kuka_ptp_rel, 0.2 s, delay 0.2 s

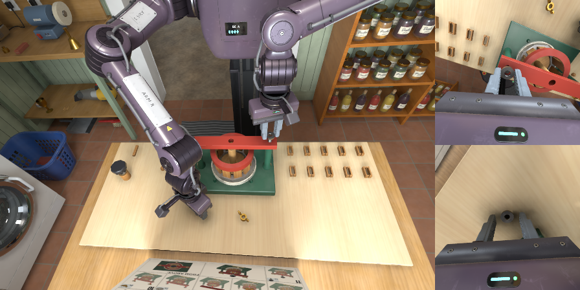R joints 94 20 -126 72 -58 13 3, 560 -159 33, 0 0 -100, -62 -78 0, 44. L joints 118 23 -112 115 -70 19 15, 403 59 213, 0 0 -100, 25 -97 0, 25. Torso joints 773. Base. Camera 832 -1 728, -60 -13 -79, -7 99 -11

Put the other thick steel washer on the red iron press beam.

R: PTP_REL {A1 -0.12, A2 -0.26, A3 0.00, A4 -0.34, A5 -0.04, A6 0.18, A7 -0.03}
R: GRIP(3.9)
L: PTP_REL {A1 -0.72, A2 -0.11, A3 -0.40, A4 0.02, A5 0.41, A6 -0.89, A7 0.08}
L: GRIP(0.0)
